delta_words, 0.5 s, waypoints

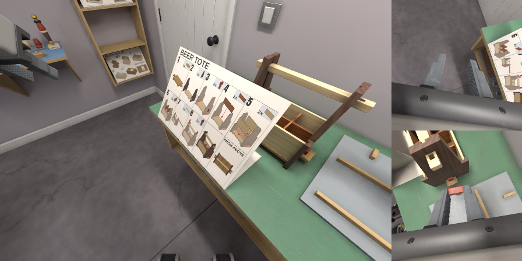R 463 152 202, -26 82 51, 89 0 45, 23. L -312 140 272, -11 78 61, 98 0 18, 36. Base. Head 0 49. Camera 457, 0 75 66, 100 0 0

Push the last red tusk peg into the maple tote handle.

R left 64 up 19 away 47 ccw 11 close 10 L left 1 up 1 tipaway 0 B500500500
